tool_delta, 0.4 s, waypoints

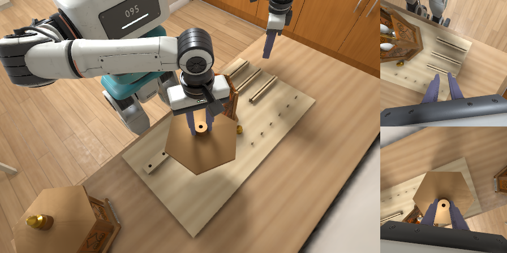R -12 505 300, 0 100 0, -97 0 -24, 35. L 249 568 664, 0 100 0, 27 0 96, 26. Base. Camera 781, -7 85 52, 100 8 0

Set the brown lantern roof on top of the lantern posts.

R387431417500500473465 L500500500500500500500 B500500500
